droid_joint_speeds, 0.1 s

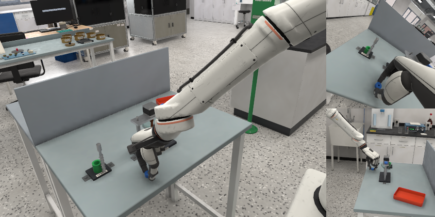R joints -30 14 120 -67 38 85, 580 202 26, 0 0 -100, 95 -31 0, 9, tips 22 45 176, 23 86 178, 9 64 89, -14 61 79, -31 59 72. Torso joints 474. Base. Camera 136 623 574, 58 -67 -47, -77 -63 -5

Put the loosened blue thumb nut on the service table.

[0.00, 0.03, 0.00, -0.04, -0.02, 0.06, 1.00, 0.000, 0.000, 0.000, 0.000, 0.000, 0.000, 0.000, 0.000, 0.000, 0.000, 0.000, 0.000, 0.000, 0.000, 0.000, 0.000, 0.000, 0.000, 0.00]
